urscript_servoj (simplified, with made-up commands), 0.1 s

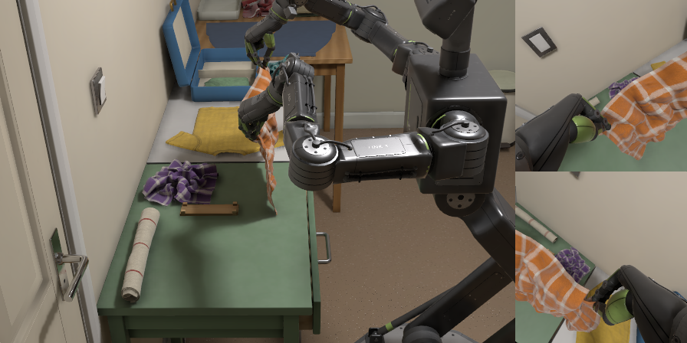R joints 100 72 -70 104 83 -87 29, 475 -363 1113, -2 0 -100, 100 5 -2, 0, tips 14 35 123, 23 45 124, 6 46 125, -10 43 56, -22 42 51. L joints 92 18 -75 105 60 -85 83, 477 -62 1047, -1 -24 -97, -99 12 -2, 0, tips 15 -50 123, 24 -46 124, 5 -53 127, -10 -43 56, -22 -42 51. Torso joints 385. Base. Camera 398 1498 1828, 4 -87 -50, -100 -3 -3
right: servoj([1.7536, 1.2563, -1.2225, 1.8217, 1.4430, -1.5133, 0.5044])
right: rq_move(255)
right: set_thumb([0.014, 0.035, 0.123])
right: set_index([0.023, 0.045, 0.124])
right: set_middle([0.006, 0.046, 0.125])
right: set_ring([-0.010, 0.043, 0.056])
right: set_little([-0.022, 0.042, 0.051])
left: servoj([1.6017, 0.3081, -1.3154, 1.8361, 1.0473, -1.4856, 1.4550])
left: rq_move(255)
left: set_thumb([0.015, -0.050, 0.123])
left: set_index([0.024, -0.046, 0.124])
left: set_middle([0.005, -0.053, 0.127])
left: set_ring([-0.010, -0.043, 0.056])
left: set_little([-0.022, -0.042, 0.051])
set_torso([0.385])
set_base([0.000, 0.000, 0.0000])

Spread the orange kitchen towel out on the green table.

right: servoj([1.7710, 1.2358, -1.2071, 1.8887, 1.4670, -1.5727, 0.5822])
right: set_thumb([0.021, 0.074, 0.101])
right: set_index([0.017, 0.029, 0.114])
right: set_middle([0.003, 0.027, 0.112])
right: set_ring([-0.010, 0.042, 0.056])
left: servoj([1.6323, 0.4088, -1.2485, 1.9227, 1.1592, -1.5578, 1.4347])
left: set_thumb([0.020, -0.086, 0.100])
left: set_index([0.017, -0.029, 0.116])
left: set_middle([0.004, -0.029, 0.112])
left: set_ring([-0.011, -0.043, 0.055])
left: set_little([-0.021, -0.041, 0.051])
set_base([0.000, 0.000, -0.0003])
